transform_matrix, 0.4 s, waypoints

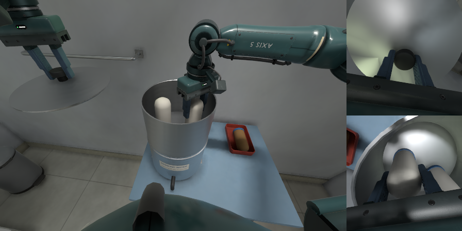R 424 -119 977, 0 0 -100, -44 90 0, 54. L 476 244 1101, 0 -1 -100, 0 100 -1, 35. Base. Camera 112 -11 1252, 73 -9 -68, -13 -99 0
right matrix: -0.897 -0.441 -0.001 0.424 -0.441 0.897 -0.001 -0.119 0.002 0.000 -1.000 0.977; gripper: 0.054
left matrix: -1.000 -0.001 0.003 0.476 -0.001 1.000 -0.011 0.244 -0.003 -0.011 -1.000 1.101; gripper: 0.035
base: 0.000 0.000 0.000

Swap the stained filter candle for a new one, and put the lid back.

right matrix: -0.990 -0.143 -0.002 0.424 -0.143 0.990 -0.001 -0.119 0.002 0.000 -1.000 0.977; gripper: 0.048
left matrix: -1.000 -0.002 -0.010 0.476 -0.002 1.000 -0.014 0.244 0.010 -0.014 -1.000 1.101; gripper: 0.000
